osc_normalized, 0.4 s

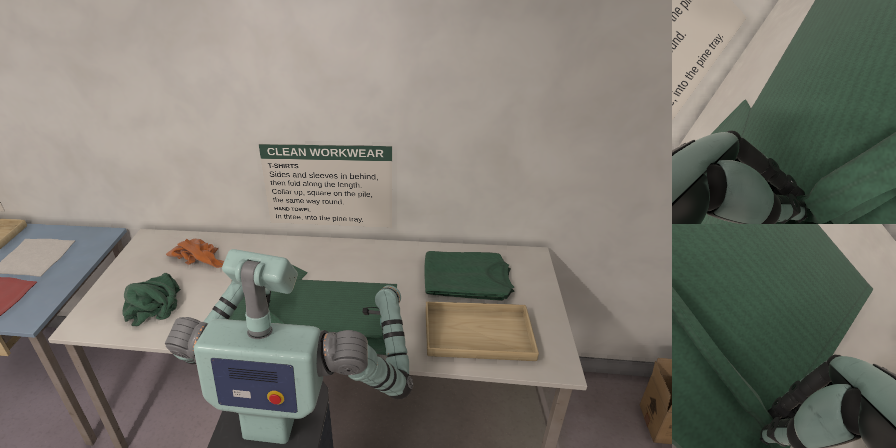R 434 -306 40, -42 0 -91, 91 0 -42, 0, tips 13 33 106, 18 44 106, 5 45 106. L 529 178 50, -7 4 -100, -92 37 8, 0, tips 12 -32 106, 18 -43 106, 3 -42 105. Base. Camera -934 -440 1449, 82 17 -55, 17 -98 -6

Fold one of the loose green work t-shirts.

[-0.182, 0.010, 0.003, 0.000, 0.000, 0.000, 1.00, 0.000, 0.000, 0.000, 0.000, 0.000, 0.000, 0.000, 0.000, 0.000, -0.182, 0.011, 0.002, 0.000, 0.000, 0.000, 1.00, 0.000, 0.000, 0.000, 0.000, 0.000, 0.000, 0.000, 0.000, 0.000, 0.180, -0.005, 0.000]
